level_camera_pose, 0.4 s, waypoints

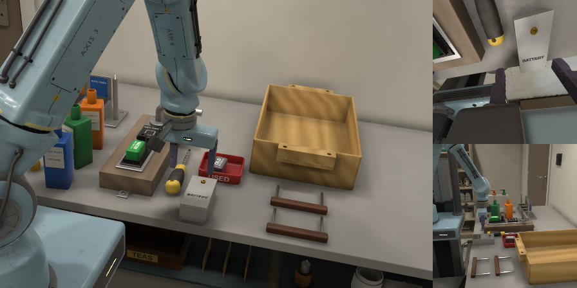R -36 533 868, -1 100 -1, 98 1 -20, 66. Camera 632, 4 49 87, 100 -9 0
R491633467499600499598501480066

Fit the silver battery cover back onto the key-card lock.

R496640463500600499598500480066
